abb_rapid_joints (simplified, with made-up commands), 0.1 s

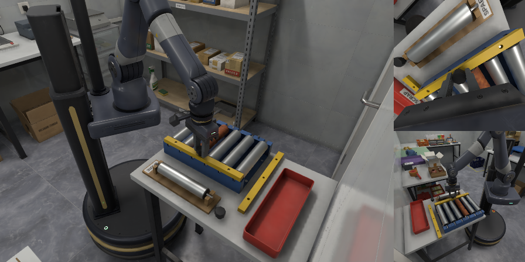R joints 71 37 90 0 52 95, 207 -423 872, 1 -1 -100, -24 97 -1, 30. Torso joints 460. Base. Camera -48 -989 1430, 31 73 -61, 93 -38 1
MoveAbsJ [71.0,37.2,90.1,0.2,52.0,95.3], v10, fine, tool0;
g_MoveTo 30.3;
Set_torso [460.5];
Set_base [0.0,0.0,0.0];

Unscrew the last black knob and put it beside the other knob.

MoveAbsJ [70.8,37.3,90.0,-0.1,52.2,92.0], v20, fine, tool0;
g_MoveTo 1.0;
Set_base [0.0,0.1,0.0];
